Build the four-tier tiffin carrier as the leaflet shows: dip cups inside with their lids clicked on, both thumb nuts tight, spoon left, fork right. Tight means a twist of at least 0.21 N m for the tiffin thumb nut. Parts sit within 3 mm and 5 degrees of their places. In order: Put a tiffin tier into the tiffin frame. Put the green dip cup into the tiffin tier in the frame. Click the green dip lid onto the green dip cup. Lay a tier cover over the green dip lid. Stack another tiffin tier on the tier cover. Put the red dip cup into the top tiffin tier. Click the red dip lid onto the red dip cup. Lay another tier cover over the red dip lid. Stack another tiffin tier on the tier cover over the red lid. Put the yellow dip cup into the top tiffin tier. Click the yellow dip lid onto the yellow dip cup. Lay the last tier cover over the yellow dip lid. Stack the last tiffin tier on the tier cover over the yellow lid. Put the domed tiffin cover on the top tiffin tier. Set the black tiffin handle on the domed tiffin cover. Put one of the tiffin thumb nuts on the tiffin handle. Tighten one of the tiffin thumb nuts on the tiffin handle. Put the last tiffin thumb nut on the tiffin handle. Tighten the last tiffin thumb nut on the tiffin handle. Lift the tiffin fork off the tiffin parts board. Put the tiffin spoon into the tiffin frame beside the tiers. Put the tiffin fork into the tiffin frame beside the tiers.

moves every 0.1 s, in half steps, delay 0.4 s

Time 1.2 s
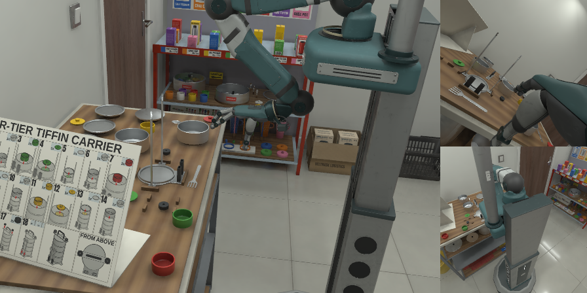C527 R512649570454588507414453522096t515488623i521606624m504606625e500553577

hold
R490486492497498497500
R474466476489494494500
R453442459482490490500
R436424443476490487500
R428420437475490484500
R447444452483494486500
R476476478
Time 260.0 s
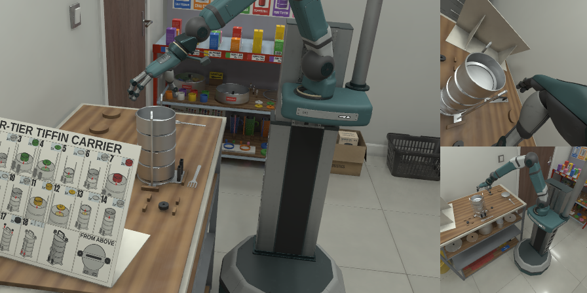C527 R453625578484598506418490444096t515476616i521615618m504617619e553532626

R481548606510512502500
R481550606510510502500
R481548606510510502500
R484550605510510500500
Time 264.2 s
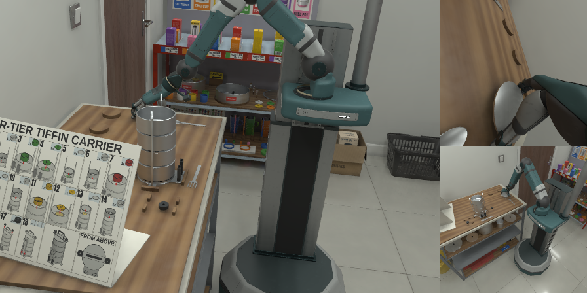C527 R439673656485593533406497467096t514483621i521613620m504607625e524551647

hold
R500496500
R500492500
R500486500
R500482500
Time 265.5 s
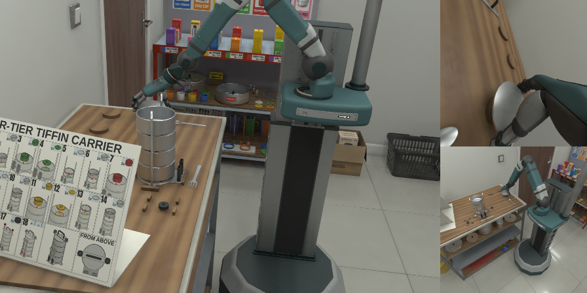C527 R441660653485593533407498465096t516487622i521610621m504606625e532543645

R536402444498490500500
R536404444498490498500
R536402444500488500500
R536402444500488500500
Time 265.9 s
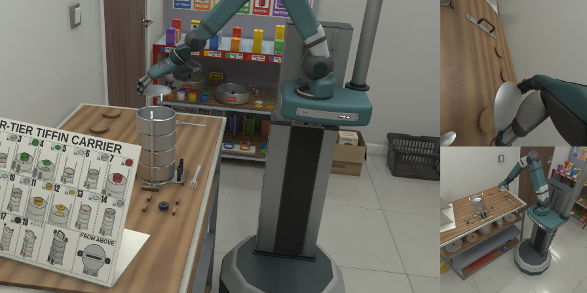C527 R448640643482593532409497458096t515486622i521610622m504606626e549532641

R539402443500488500500
R536406444500488498500
R531418451500488498500
R525434460500492498500
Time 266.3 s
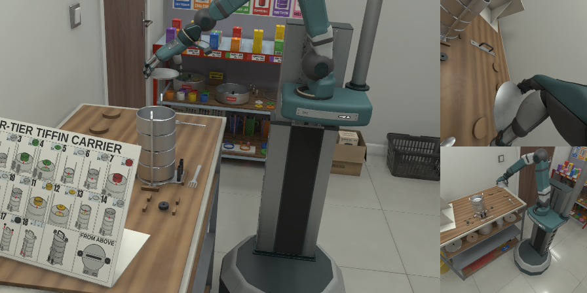C527 R455622633479593531413496452096t515486622i521610621m504606626e562527639

R515462477
R504486489500498500500
R499498496
hold
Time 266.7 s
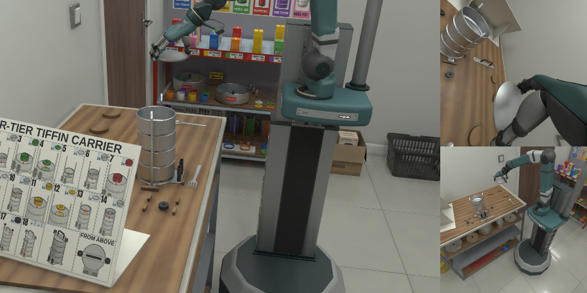C527 R462603622477593529417497444096t515486622i521610621m504606626e578524639

hold
B505500500
B514500500
B525500500
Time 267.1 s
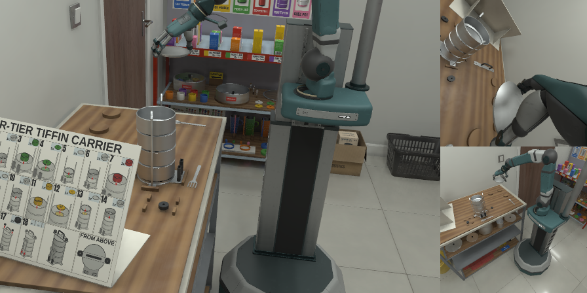C527 R463601621477593528418497443096t515486622i521610621m504606626e579524639

B534500500
B544500500
B551500500
B559500500
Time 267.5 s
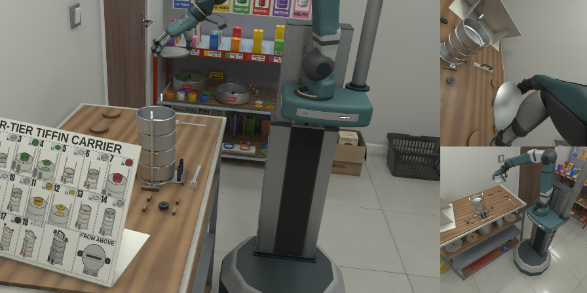C527 R462601618477593528418497443096t515486622i521610621m504606626e579524637

B564500500
B569500500
B571500500
Rt500507502i499495502m501492501 B572500500
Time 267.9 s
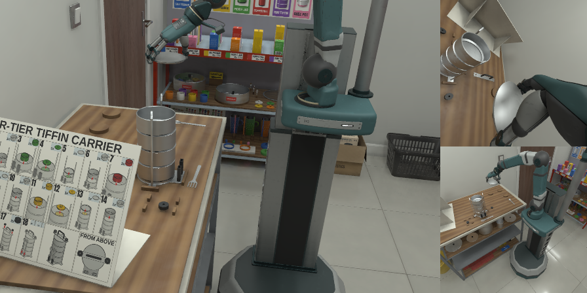C527 R460601596477593528418497443096t515486622i521610621m504606626e577524614

B572500500
B570500500
B566500500
B560500500
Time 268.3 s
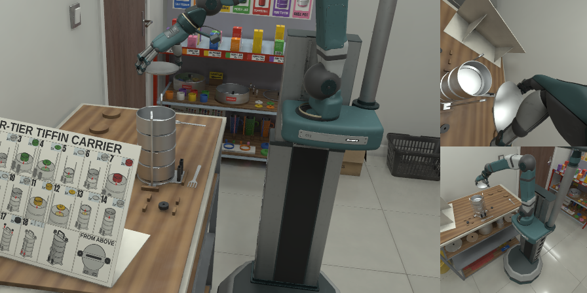C527 R457601570477593528418497443096t515486622i521610621m504606626e574524593

B554500500
B546500500
B537500500
B528500500
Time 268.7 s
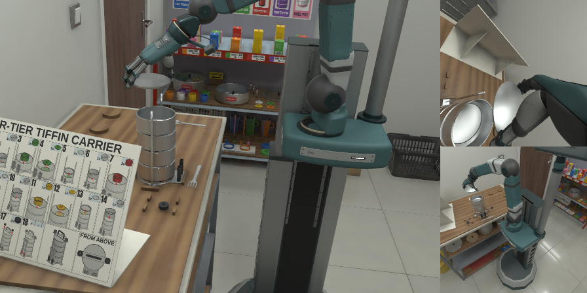C527 R454601542477593529418497443096t515485622i521610622m504606626e571524564

B518500500
B508500499
B501500492
B499500480
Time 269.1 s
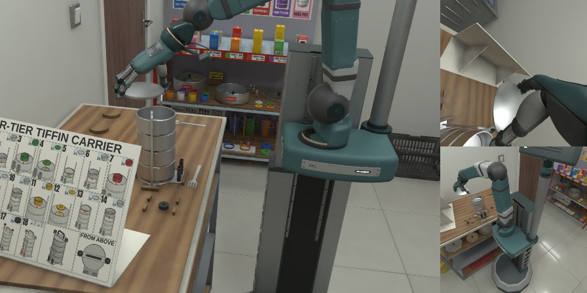C527 R452601523477593529418497443096t515485622i521610622m504606626e569524542

R500500502 B500500464
R500500500 B500500449
B500500438
B500500430
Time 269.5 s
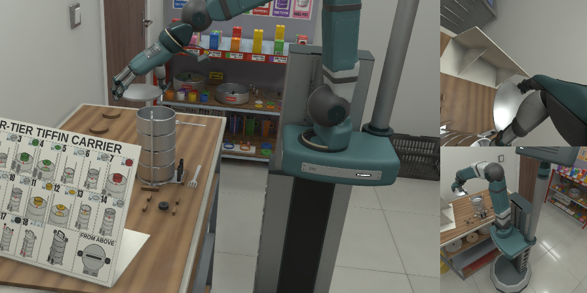C527 R451601525478593529416497445096t515485622i521610622m504606626e568524540

R500498502 B500500425
B500500423
B500500425
B500500430
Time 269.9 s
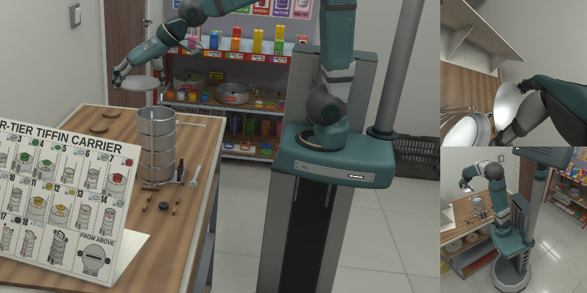C527 R448601543482593532410497457096t515485622i521610622m504606626e567524541

B500500439
B500500449
B500500463
R500500500 B500500478
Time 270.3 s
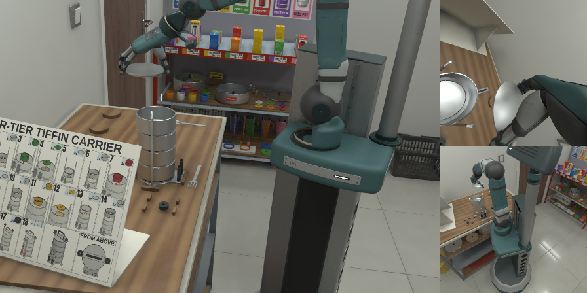C527 R448601571489593535402497478096t515485622i521610622m504606626e564524544

R500500498
hold
hold
hold
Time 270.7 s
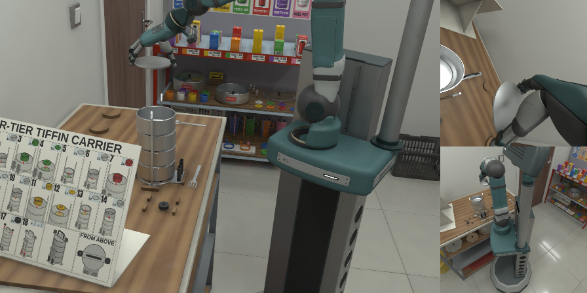C527 R451601588494593536400497492096t515485622i521610622m504606626e562524546

R502484490500498500500 B500500500
R507474475500496502500
R513486450500492502500
R518512426498488502500
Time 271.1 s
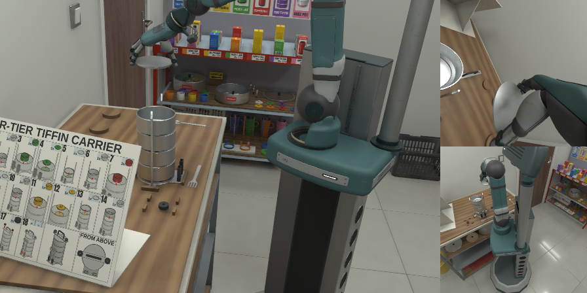C527 R452601588494593536400497492096t515485622i521610622m504606626e562524546

R519530410497484503500
R517538401498482508500
R517540399498480508500
R517540399496480507500
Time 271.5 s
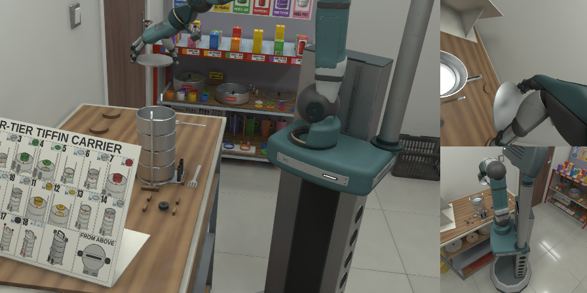C527 R454600579491593535401496486096t515485622i521610622m504606626e567524544

R515534413496482507500
R511528431497486505500
R505516458497492503500
hold
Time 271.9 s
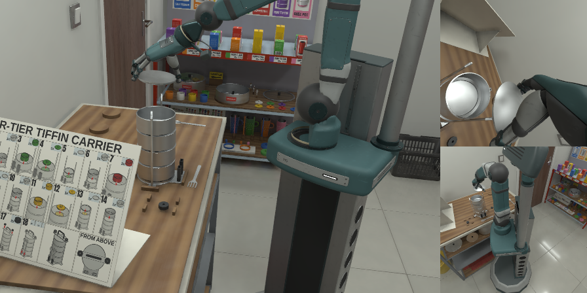C527 R457607560482593533404491473096t515485622i521610622m504606626e574524543

R499500494
hold
Rt498508502i500496502m500493501
hold
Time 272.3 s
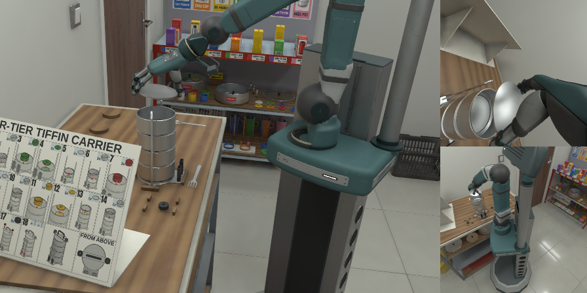C527 R459611551477592530406487467096t515485622i521610622m504606626e575524543

hold
R498514502
R495528503
R497524503
hold
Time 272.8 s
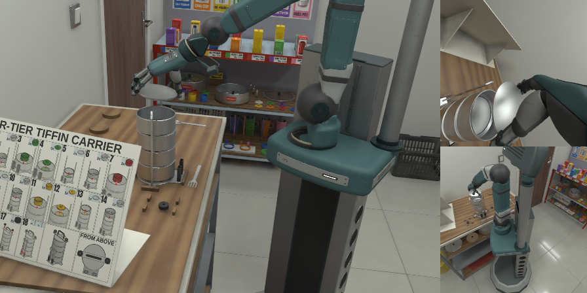C527 R459611551477593530406487467096t515485622i522611622m504606626e575524543

hold
hold
hold
hold
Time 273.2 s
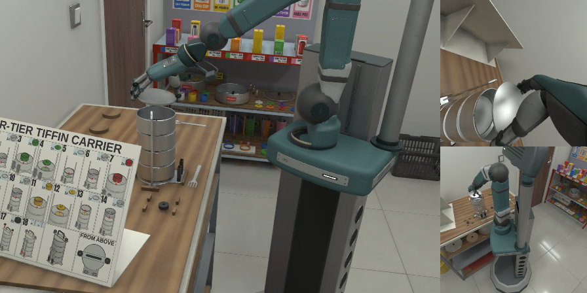C527 R458615551477593530406487467096t515485622i522611622m504606626e572524543

hold
R500514500496504499500
R498530500492508498500
R498540502
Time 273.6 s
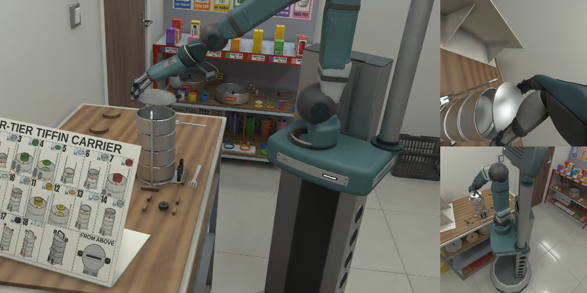C527 R458615551477593530406487467096t515485622i522611622m504606626e572524543

R500540500496504499500t500507502i499495502
R502532500
R502524500
R500512500
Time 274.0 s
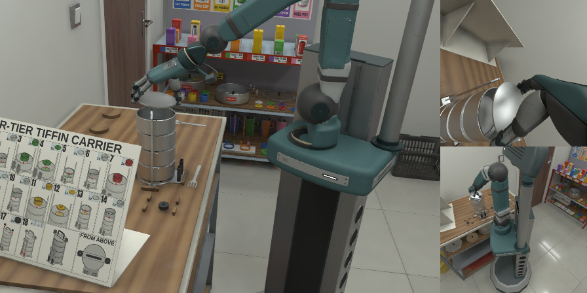C527 R458618551478593528405487470096t515485622i522611622m504606626e570524544

hold
hold
Rt500506501i499496501m500495500
Rt500502500i500499500m500498500
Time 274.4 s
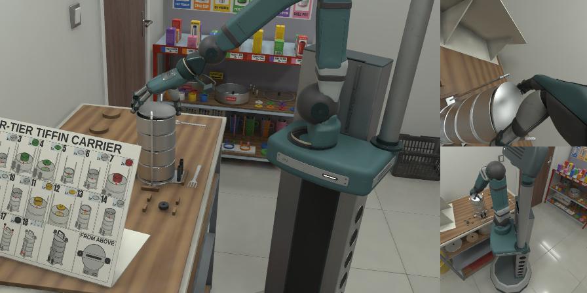C527 R458625551479594527405487472096t515485622i521611622m504606626e565524544

Rt500498499i500501499m500501499
R500500500t500495498i500503498m500503499
Rt500494497i500505497m500505497
Rt499494496m500509494
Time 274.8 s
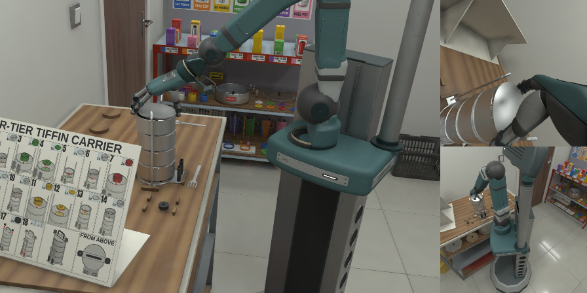C527 R458626551479594527405487472096t516486622i521611621m504606625e565524544

Rt500497498i500502499m500507496
hold
R500498500t502501500i500499500
R500484500
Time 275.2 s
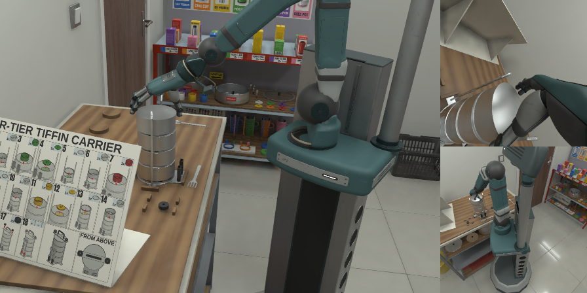C527 R458626551479594527405487472096t516480619i521615619m504610623e565524544

R500468500t499500500i500499500
R500454500
R500450500
R500466500
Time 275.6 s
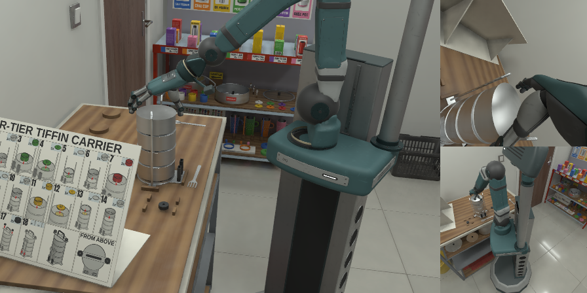C527 R458625551479594527405487472096t516479618i521615619m504616620e565524544

hold
hold
hold
hold
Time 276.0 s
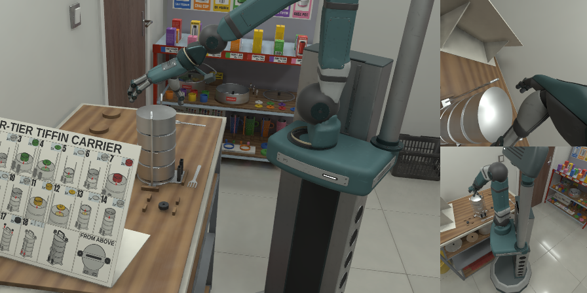C527 R458616551479594527405487472096t515479618i521615619m504616620e571524544

hold
Rt500501500i500499501m500499500
Rt500504502i500496503m500497501
Rt500508505i500493505m500494504
Rt500508505i500492505m500492505
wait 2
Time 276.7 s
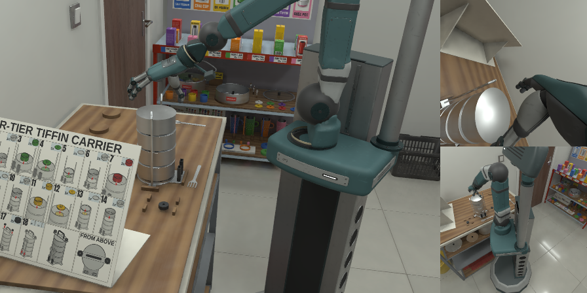C527 R458616551479594527405487472096t515479618i521614619m504615620e572524543

hold
hold
R489486502506494493500t500505502i500495501m500493500
R473476502511488486500t500512501i500488500m500487500
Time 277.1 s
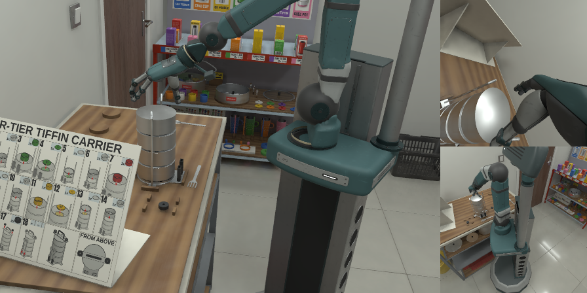C527 R458616551479594527405487472096t515486622i521606624m504608625e572524543

R448486505518476473500i500490500
R427508507525466460500t500512501i500493499m500488500
R412534510528458455500t500507499i500492499m500488500
R408552509526452454500t500505499i500489500m500488500
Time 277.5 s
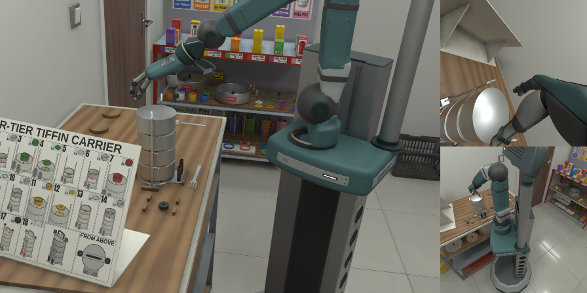C527 R457614551481594529405490469096t515490624i521600626m504603625e571524544

R410572507522450456500t500508499i500489500m500488500
R413586506519450459500t500510500i500488500m500488500
R417598505514452464500t500510500i500488500m500488500
R424604502511454468500t500511500i500490500m500495500
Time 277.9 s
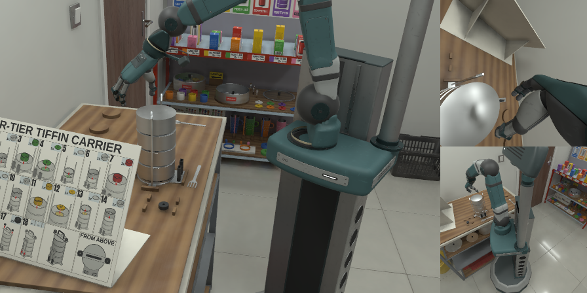C527 R440618554500589545421527445067t515504625i521586625m504585625e542528545

R432606502508456471500t500510500m500495500
R438604503505460475500t500510500m500497500
R450586504502468480500t500501499i500496499m500496499
R465562501501478486500t500503500i500499500m500498500
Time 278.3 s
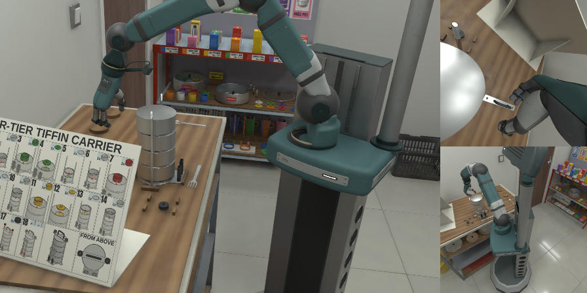C527 R423638555507583556456552427042t515515625i521571626m504572625e512545546

R482532500501488494500t500502500i500498500
Rt501507499i500497499m500498500
Rt500502500i500500499m500499500
Ri500502500m500501500
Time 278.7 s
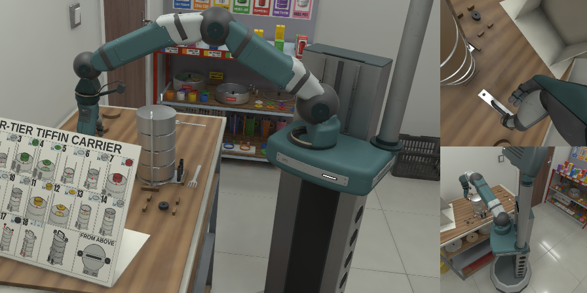C527 R413655556506580559483559421031t515522624i521567625m504569625e495566546

R500500500
hold
hold
hold
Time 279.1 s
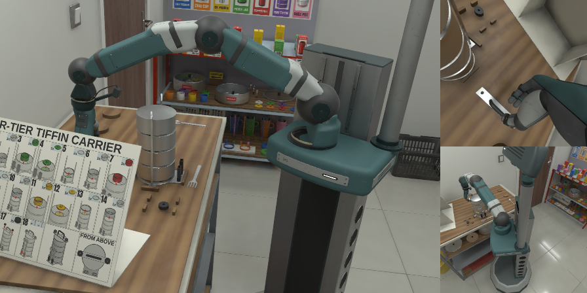C527 R412657556506580560484560421028t515525624i521568625m504568625e494568546

hold
R500514510
R502528519500504500500
R503536525500506500500
R503534525
R502526519500504500500
R501518513
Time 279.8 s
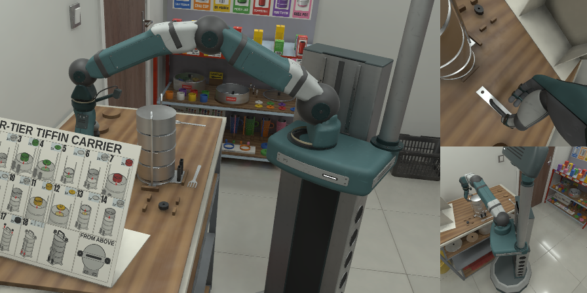C527 R412660558506580559483560421029t515525624i521568625m504569625e493569547

R501508506
hold
hold
Rt500505500i500496500m500495500
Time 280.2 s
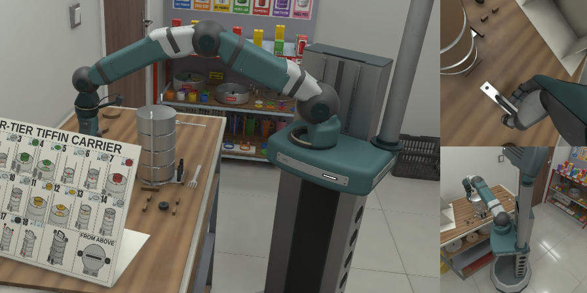C527 R413665561508580559481560422029t515525624i521568625m504569625e492571549

hold
Rt500505500i500496500m500495500
Rt500504500i500496500m500495500
Rt500504500i500496500m500495500
Rt500504500i500496500m500495500
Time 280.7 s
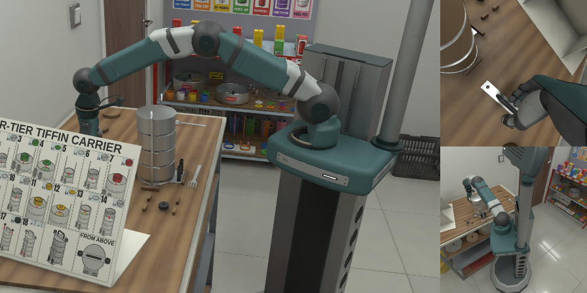C527 R413666562508580559481560422025t515527624i521567625m504567625e492571549

Rt500504500i500496500m500495500
Rt500504500i500496500m500496500
Rt500502500m500499500
Rt500504499i500498499m500498499
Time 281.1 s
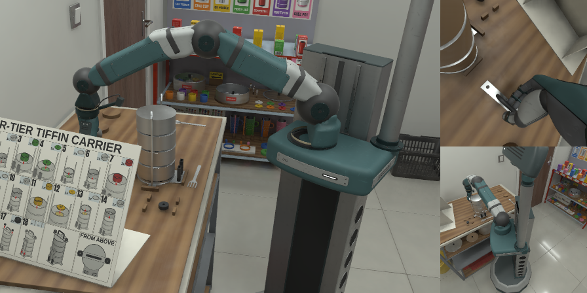C527 R413666562508580559481560422015t515532624i521562625m504562625e492571549

Rt500507497i500497498m500497498
Rt500508497i500496498
Rm501496499
Ri500496499m501496499
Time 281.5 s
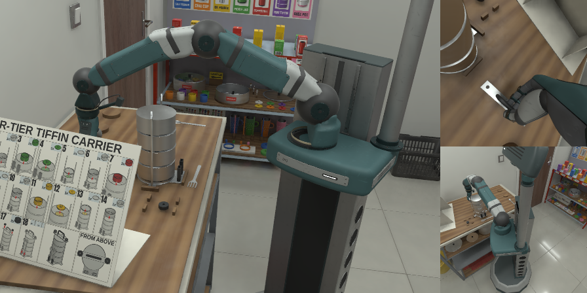C527 R413666562508580559481560422007t516535625i521558625m504558626e492571549

hold
hold
R500484500
R502468498500502500500
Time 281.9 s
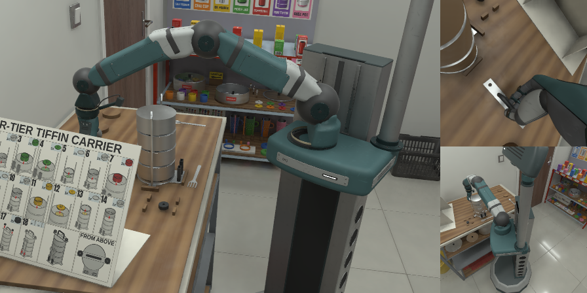C527 R413666562508580559481560422004t516538623i521557624m504557625e492571549

R508444493500508500500
R513426488498518500500
R520400482498530498500i499497499
R529384478499542496500t501501500
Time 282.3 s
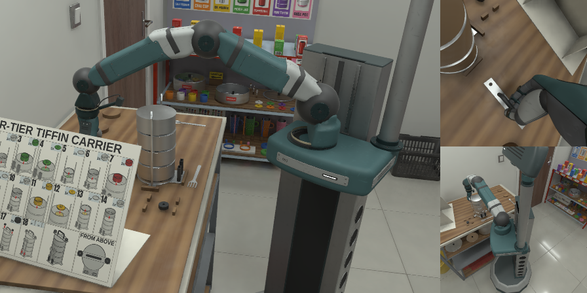C527 R413665562508580559481560422003t516538623i521556624m505556625e492571549

R536378477497552495500
R540380478498560498500
R547384479498568498500t500503499i500499500
R555390481499574496500
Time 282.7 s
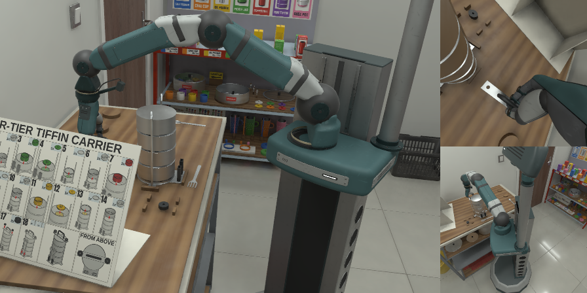C527 R415650560515581557472559424000t515542622i521555624m505554624e496563548

R564402487499576496500
R572416491498574498500i500498499
R581434495498568498500
R584448498498560500500
